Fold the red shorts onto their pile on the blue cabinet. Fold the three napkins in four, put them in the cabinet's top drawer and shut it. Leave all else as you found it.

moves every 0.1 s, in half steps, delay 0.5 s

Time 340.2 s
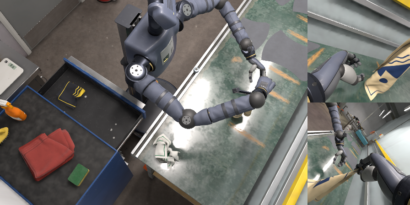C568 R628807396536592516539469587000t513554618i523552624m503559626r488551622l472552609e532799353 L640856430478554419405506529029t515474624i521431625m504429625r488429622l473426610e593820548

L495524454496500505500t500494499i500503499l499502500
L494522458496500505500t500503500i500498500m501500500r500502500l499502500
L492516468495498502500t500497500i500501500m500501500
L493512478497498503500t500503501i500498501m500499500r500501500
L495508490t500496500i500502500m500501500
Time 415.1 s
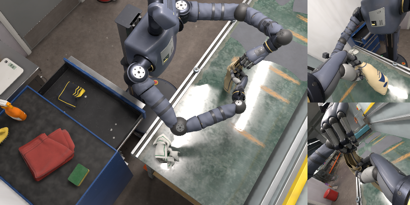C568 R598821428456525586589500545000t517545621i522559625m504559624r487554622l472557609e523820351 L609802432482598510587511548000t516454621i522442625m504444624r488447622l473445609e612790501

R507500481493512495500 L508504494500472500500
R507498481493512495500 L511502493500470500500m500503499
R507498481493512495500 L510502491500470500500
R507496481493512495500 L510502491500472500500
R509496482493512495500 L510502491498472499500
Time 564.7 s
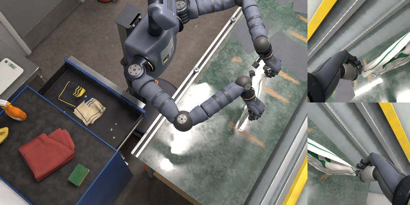C568 R612815366492598485588500452000t516547622i522557626m505554624r487551621l473552609e525786347 L644820423503600504413500549000t515454621i521442625m504446623r488448622l473446609e610776513

hold
hold
hold
hold
hold
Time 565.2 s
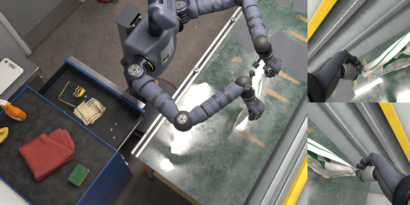C568 R612815366492598485588500452000t516547622i522557626m505554624r487551621l473552609e525786347 L644820423503600504413500549000t515454621i521442625m504446623r488448622l473446609e610776513

hold
hold
hold
hold
hold
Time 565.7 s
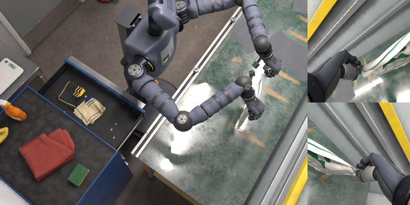C568 R612815366492598485588500452000t516547622i522557626m505554624r487551621l473552609e525786347 L644820423503600504413500548000t515454621i521442625m504446623r488448622l473446609e610776513

hold
hold
hold
hold
hold
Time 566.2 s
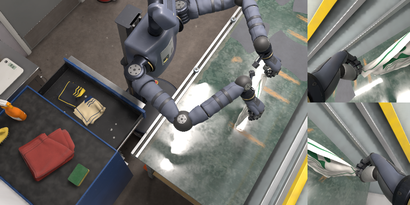C568 R612815366492598485588500452000t516547622i522557626m505554624r487551621l473552609e525786347 L644820423503600504413500548000t515454621i521442625m504446623r488448622l473446609e610776513

R495506502e495496496 L495508502
R490512505 L492516506
R483516505 L486524510
R478522509 L481530512
R474526512 L476532515
R469526515 L472532518
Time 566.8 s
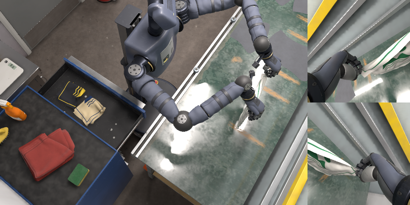C568 R612815366492598485588500452000t516547622i522557626m505554624r487551621l473552609e525786347 L644820423503600504413500548000t515454621i521442625m504446623r488448622l473446609e610776513

R464524517 L467530520e497504520
R461522520 L462524523
R460520522 L459518521
R460522524501500503500 L458522523501500503500
R460524522 L462524523
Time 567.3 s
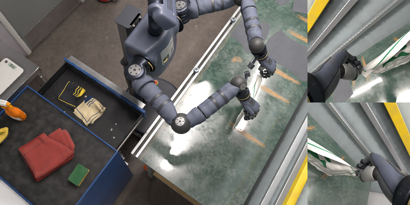C568 R607820368492598485588499452000t516547622i522557626m505554624r487551621l473552609e523788344 L639826425503600504413501548000t515454621i521442625m504446623r488448622l473446609e610779517

R464526519501500503500 L463526521
R466528518 L464528517501500503500
R466532518501500503500e491508495 L466532518503500503500
R466534518503500503500 L468534518503500503500e499508510
R468534518503500503500 L468534518
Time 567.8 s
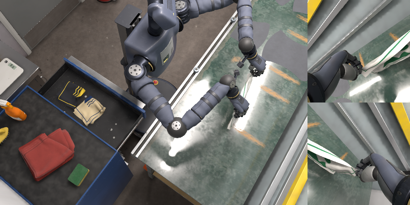C568 R597826373492598485588500452000t516547622i522557626m505554624r487551621l473552609e518792341 L629833431503600504413500548000t515454621i521442625m504446623r488448622l473446609e609781523

R468534518501500504500 L469534517501500503500
R468536518501500504500 L469536517502500505500
R469532517503500503500 L469534517
R469534517502500505500 L468534518503500503500
R469534517 L468534518503500503500
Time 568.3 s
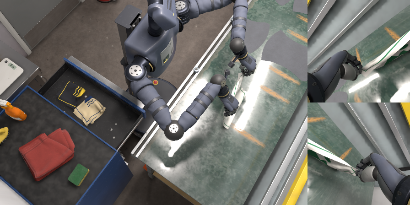C568 R587835378490599486588502452000t516547622i522557626m505554624r487551621l473552609e515796339 L620842437500600506413498548000t515454621i521442625m504446623r488448622l473446609e609784526

R469536517501500503500 L469534517501500504500
R469536517502500505500 L469536517501500504500
R471536517502500505500 L471536517503500503500e500510500
R471536515502500505500 L471536515503500503500
R471536515502500505500 L472536513502500505500
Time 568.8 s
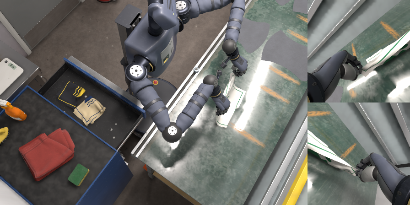C568 R579844383487598488587506452000t516547622i522557626m505554624r487551621l473552609e513801338 L611851441498600507413494548000t515454621i521442625m504446623r488448622l473446609e608788528

R474534514502500505500 L472534513502500505500
R476530513502500505500 L476530513502500505500
R481522510 L483524511
R487516508501500503500 L487516508501500503500
R492510504 L492508504
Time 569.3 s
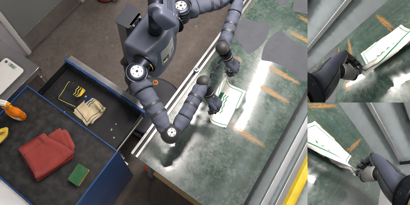C568 R570854388483598489587510452000t516547622i522557626m505554624r487551621l473552609e511807338 L603861446494599509413491548000t515454621i521442625m504446623r488448622l473446609e608792529

hold
R500500500
L500500500
hold
hold
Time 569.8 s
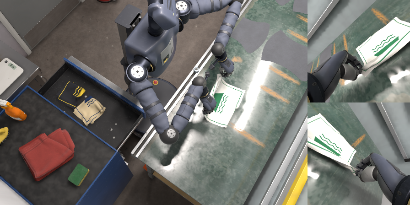C568 R565861391479597491587514452000t516547622i522557626m505554624r487551621l473552609e510811338 L597868449490599511413486548000t515454621i521442625m504446623r488448622l473446609e608796530

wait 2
R508500496 L505500498
R515500493 L513500494
R525500490 L521500488
R531502485e506492502 L526500486
R536506483e504492499 L529500485
R538508482e506498502 L531502485
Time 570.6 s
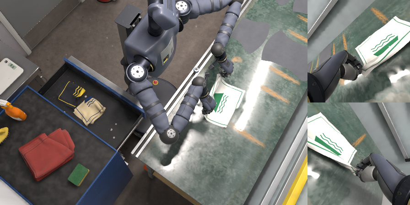C568 R564861391479597491587514452000t516547622i522557626m505554624r487551621l473552609e510812338 L597868449490599511413486548000t515454621i521442625m504446623r488448622l473446609e608796530

R538514484502500501500e507502505 L531508485502500501500
R536520483 L532512488501500503500
R534526482501500503500 L530518487
R534528482503500503500 L528520487501500503500
R533528484503500503500 L526520488501500503500
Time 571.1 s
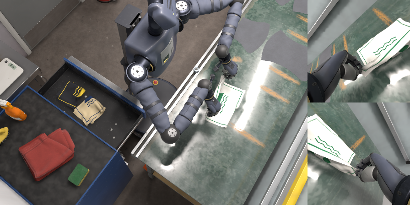C568 R572862387479597491587514452000t516547622i522557626m505554624r487551621l473552609e511810339 L603869446490599511413486548000t515454621i521442625m504446623r488448622l473446609e608796528

R531528483502500505500 L525522490501500503500e503502484
R531530485504500508500 L525522490503500503500
R531532485504500506500 L526522488502500505500
R531530485504500506500 L526524488
R531530483504500506500 L526524488501500503500
